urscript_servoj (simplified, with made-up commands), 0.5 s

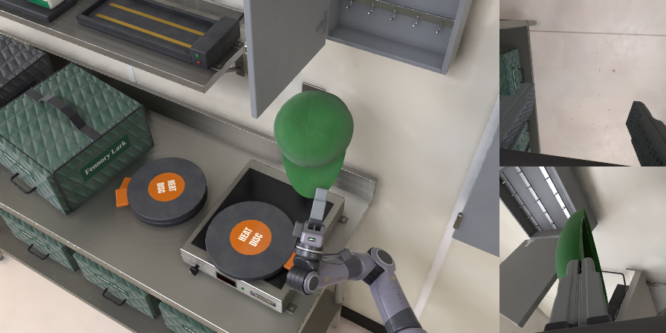R joints 77 43 -48 119 -53 -102 -52, 420 -370 1275, 29 -74 61, 34 -51 -79, 2. L joints 163 23 -137 64 -31 115 -154, 376 251 1223, 0 0 -100, 0 100 0, 94. Torso joints 250. Camera 3 308 2297, 45 -47 -76, -77 -64 -5
right: servoj([1.3392, 0.7442, -0.8422, 2.0704, -0.9315, -1.7721, -0.9070])
right: rq_move(250)
left: servoj([2.8510, 0.3982, -2.3864, 1.1213, -0.5423, 2.0097, -2.6833])
left: rq_move(0)
set_torso([0.250])

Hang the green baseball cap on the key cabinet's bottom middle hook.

right: servoj([1.4115, 0.7114, -0.8629, 1.8944, -1.1763, -1.7117, -0.9233])
right: rq_move(255)
